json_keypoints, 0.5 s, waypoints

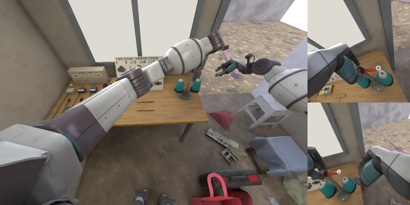R 851 -299 281, 12 66 -74, 98 -17 0, 20, tips 21 30 153, 23 86 154, 8 54 93. L 853 -125 288, 0 0 -100, -88 -47 0, 19, tips 22 -31 153, 23 -86 155, 9 -55 93. Base. Camera 117 15 752, 61 13 -78, 20 -98 0
{"right": {"points": [836.8, -378.8, 369.8, 831.1, -296.0, 280.9, 870.5, -302.9, 280.9], "thumb": [21.4, 29.7, 152.9], "index": [22.7, 86.0, 154.4], "middle": [8.4, 54.2, 92.6]}, "left": {"points": [853.1, -124.8, 408.5, 835.9, -134.3, 288.5, 870.3, -115.9, 288.5], "thumb": [21.6, -30.9, 153.0], "index": [22.6, -85.8, 154.7], "middle": [8.7, -54.7, 92.7]}, "base": [0.0, 0.0, 0.000]}

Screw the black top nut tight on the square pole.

{"right": {"points": [836.8, -378.9, 370.0, 830.9, -296.1, 281.0, 870.8, -303.1, 281.1], "thumb": [21.6, 29.5, 152.9], "index": [22.6, 85.7, 154.3], "middle": [8.4, 54.5, 92.2]}, "left": {"points": [852.6, -127.9, 408.5, 835.7, -136.2, 288.5, 869.1, -118.3, 288.5], "thumb": [21.6, -31.8, 153.0], "index": [22.1, -85.6, 154.6], "middle": [8.7, -54.7, 92.9]}, "base": [0.1, 0.1, 0.000]}
